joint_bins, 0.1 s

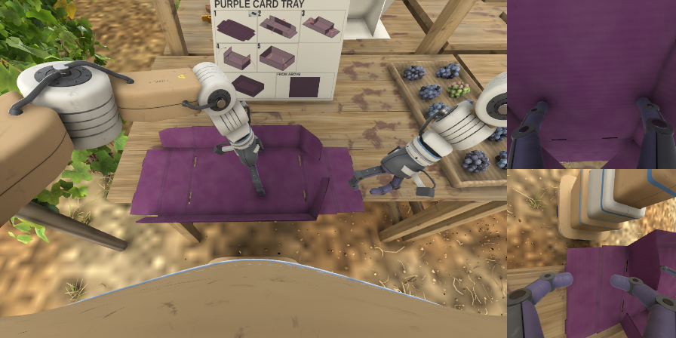R joints 80 58 -100 103 -62 14 42, 314 -281 61, -14 42 -89, -1 90 43, 48, tips 0 -32 130, 0 32 131. L joints 77 -3 -101 61 -57 1 -26, 405 -24 16, 0 -32 -95, 100 0 0, 126, tips 0 76 146, 0 -74 147. Torso joints 546. Base. Head 0 60. Camera 82 -3 579, 50 0 -87, 0 -100 0

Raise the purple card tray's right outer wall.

119 128 126 124 136 124 122 98 128 128 128 128 128 128 128 128 128 128 128 128 128 239 128 128 128 128 128 128 128 128 128 128 128 128
